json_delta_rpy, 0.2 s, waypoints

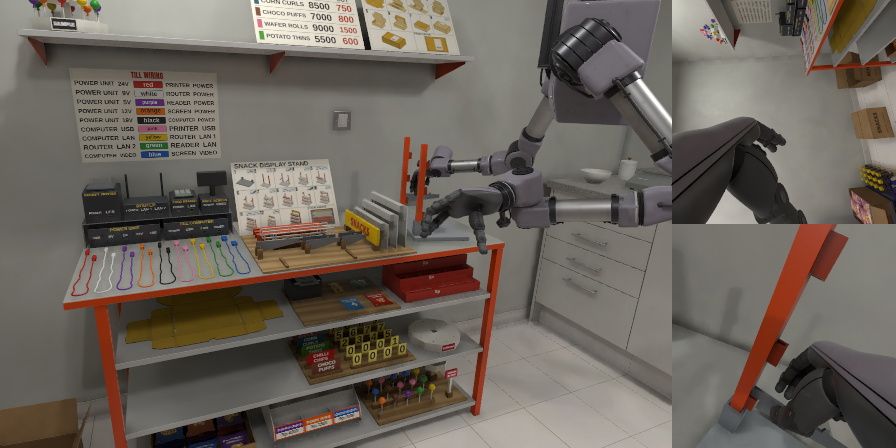R 537 -582 135, 25 -1 -97, 54 -83 15, 16, tips 15 31 124, 22 63 125, 5 62 125, -11 40 66, -27 37 59. L 235 436 275, 5 86 -51, -98 -6 -21, 96, tips 15 12 123, 26 -105 124, 5 -106 125, -16 -106 122, -40 -102 103. Base. Camera 139 1293 555, 36 -88 -29, -92 -39 2

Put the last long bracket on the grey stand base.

{"right": {"position": {"x": -13.6, "y": -3.6, "z": 26.5}, "rotation": {"roll": 1.8, "pitch": -0.4, "yaw": -0.5}, "thumb": {"thumb_x": 0.0, "thumb_y": 0.1, "thumb_z": 0.0}, "index": {"index_x": 0.4, "index_y": 0.0, "index_z": 0.0}, "middle": {"middle_x": 0.0, "middle_y": 0.1, "middle_z": 0.0}, "ring": {"ring_x": -0.3, "ring_y": 0.5, "ring_z": -0.5}, "little": {"little_x": -0.4, "little_y": 0.6, "little_z": 0.2}}, "left": {"position": {"x": -0.2, "y": -0.2, "z": -0.1}}, "base": {"forward": 0.1, "left": 0.2, "turn_left": 0.0}}
